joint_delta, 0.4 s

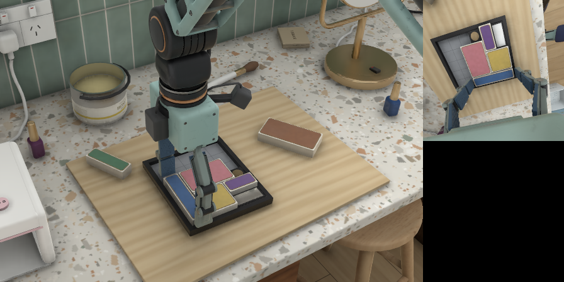R joints -47 43 -22 102 24 40 89, 460 257 41, -1 0 -100, -98 -22 0, 110. Torso joints 354. Camera -165 407 682, 73 -22 -64, -28 -96 2

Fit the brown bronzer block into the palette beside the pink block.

R514478496503485517474508
